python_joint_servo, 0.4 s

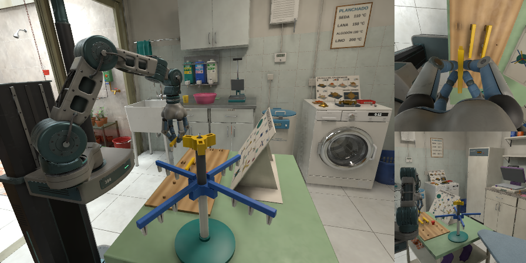R joints 54 -118 25 89 0 66 105, 346 242 182, 0 1 -100, 75 -66 0, 16, tips 0 -17 157, 19 0 157, 0 18 157, -18 0 157. Torso joints 592. Base. Camera 676 -520 471, -28 91 -30, 96 28 -5
arm.servo_j([0.951, -2.053, 0.437, 1.549, -0.007, 1.150, 1.833])
arm.gripper.move(0.016)
arm.move_thumb(0.000, -0.017, 0.157)
arm.move_index(0.019, 0.000, 0.157)
arm.move_middle(0.000, 0.018, 0.157)
arm.move_ring(-0.018, 0.000, 0.157)
torso.move(0.592)
base.move(0.000, 0.000, 0.000)

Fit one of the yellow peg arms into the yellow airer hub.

arm.servo_j([1.162, -2.038, 0.201, 1.647, -0.014, 1.296, 1.550])
arm.gripper.move(0.001)
arm.move_thumb(0.000, -0.003, 0.150)
arm.move_index(-0.001, 0.000, 0.146)
arm.move_middle(0.000, -0.001, 0.146)
arm.move_ring(0.002, 0.000, 0.146)
